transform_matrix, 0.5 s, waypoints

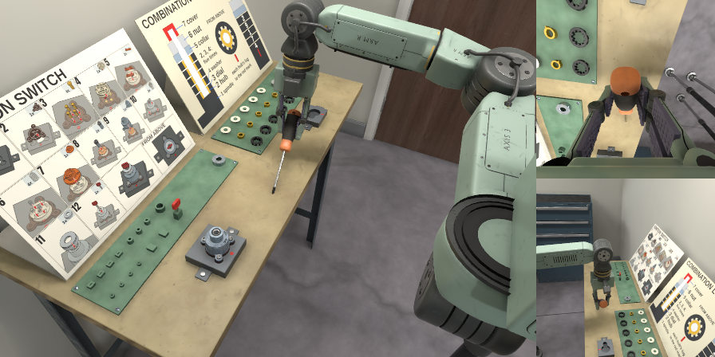R 607 -350 907, -1 8 -100, -99 -15 0, 31. Base. Camera 359 332 1457, 28 -65 -71, -90 -43 4
matrix: 0.152 -0.988 -0.012 0.607 -0.985 -0.152 0.076 -0.350 -0.077 0.000 -0.997 0.907; gripper: 0.031
base: 0.000 0.000 0.000

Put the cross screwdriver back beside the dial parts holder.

matrix: 0.152 -0.988 -0.001 0.611 -0.988 -0.152 0.004 -0.369 -0.004 0.000 -1.000 0.854; gripper: 0.028
